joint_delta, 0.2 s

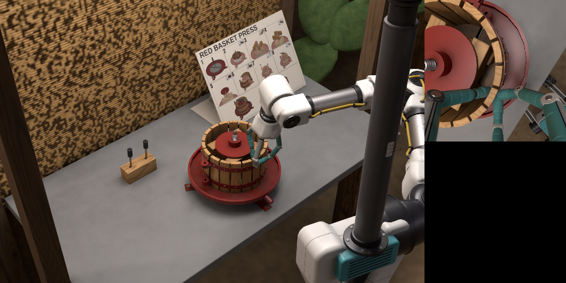R joints 103 35 -90 122 87 -86 -108, 547 -30 164, 20 6 -98, -94 -26 -21, 5, tips 0 -12 199, 4 6 197, -3 7 197. Torso joints 311. Base. Camera -643 578 1422, 70 -27 -66, -38 -93 -1

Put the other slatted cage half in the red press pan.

R498500499498498501498517t500521492i481486490m519485490 B500500500
